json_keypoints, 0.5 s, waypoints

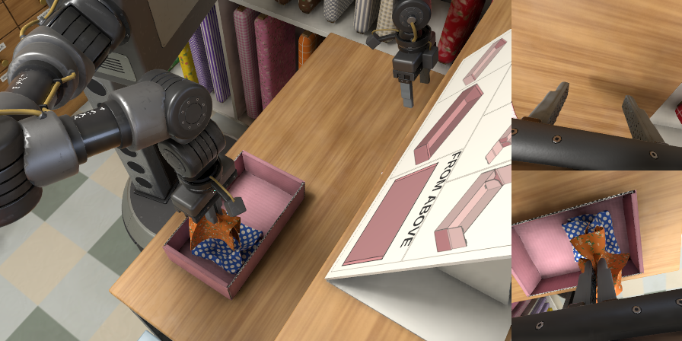R 366 -379 143, 0 0 -100, -22 -97 0, 4. L 637 93 79, 25 -6 -97, 22 98 0, 75. Base. Camera 647 -710 887, -27 49 -83, 92 38 -8
{"right": {"points": [366.0, -379.8, 263.2, 368.4, -367.5, 143.2, 363.0, -391.2, 143.2]}, "left": {"points": [607.0, 100.0, 195.3, 647.6, 139.7, 79.4, 627.1, 46.8, 79.4]}, "base": [0.0, 0.0, 0.000]}

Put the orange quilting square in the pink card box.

{"right": {"points": [373.9, -344.3, 211.9, 373.2, -346.0, 91.5, 368.7, -365.4, 93.5]}, "left": {"points": [606.8, 100.1, 195.2, 647.4, 139.7, 79.3, 626.9, 46.9, 79.3]}, "base": [-0.1, 0.0, 0.000]}
